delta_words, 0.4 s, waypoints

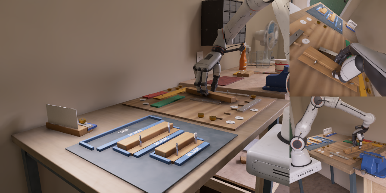R 307 272 1182, 0 100 1, -85 1 -53, 33, tips 22 39 177, 34 93 178, 9 94 178, -14 59 81, -31 59 73. Camera 317, -1 24 97, 100 4 0

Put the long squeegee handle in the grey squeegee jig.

R left 8 up 52 near 8 tipnear 1 cw 1 close 15t504538486i497482494m499482492r499502498l501500500
